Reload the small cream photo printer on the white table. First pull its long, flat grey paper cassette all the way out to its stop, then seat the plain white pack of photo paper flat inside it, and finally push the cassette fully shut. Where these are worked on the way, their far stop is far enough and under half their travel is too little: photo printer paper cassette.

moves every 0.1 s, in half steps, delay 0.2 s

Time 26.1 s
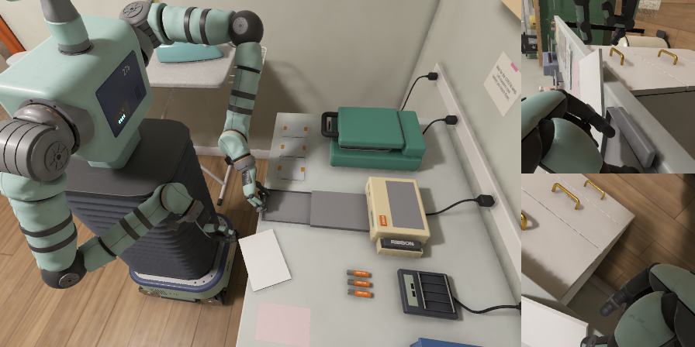C550 R468677344594500465500600500015t513520605i512558606m505537562e374652314 L493672370561579491515500599023t514485605i514436606m505463563e485578438

L499444570e504442561
L499444581500500502500i499497500e500444575
L501446581t499501500e494448578
L500450575e488452573
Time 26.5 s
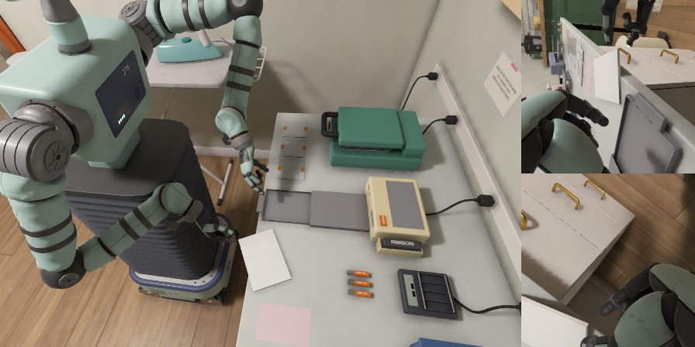C550 R468677344594500465500600500015t513520605i512558606m505537562e374652314 L492659382561579490516500599051t513504604i513418605m505463563e485566448

L498458560
L498470544
L500480526
hold
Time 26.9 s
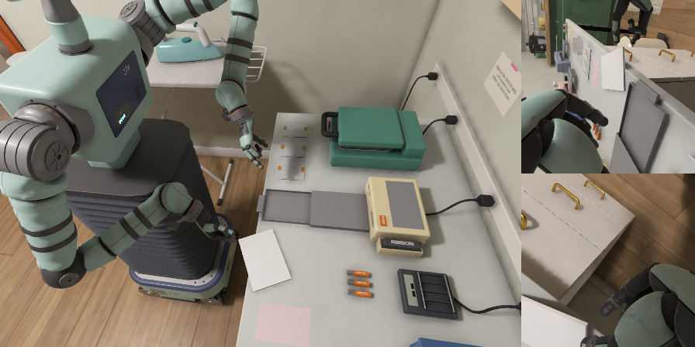C550 R468677344594500465500600500015t513520605i512558606m505537562e374653314 L492649396560579490516500599051t513504604i513417605m505463563e483555464

L500496502
hold
hold
R506498497
R519498491
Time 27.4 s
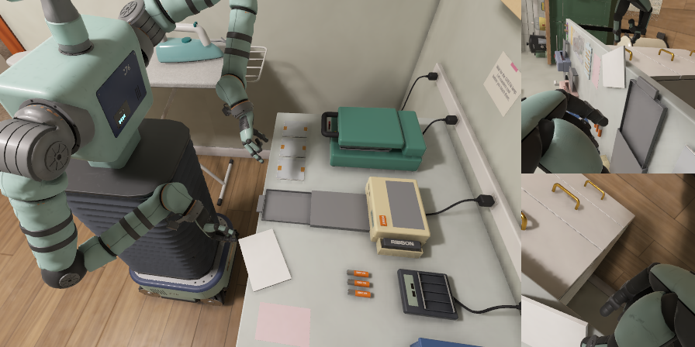C550 R468677344594500465500600500015t513520605i512558606m505537562e374653314 L492648399560579491516500599051t513504604i513417605m505463563e482553468

R528496486
R530496486t500503500i500498500
R528498486t500508500i500494500
R526498487i500494500
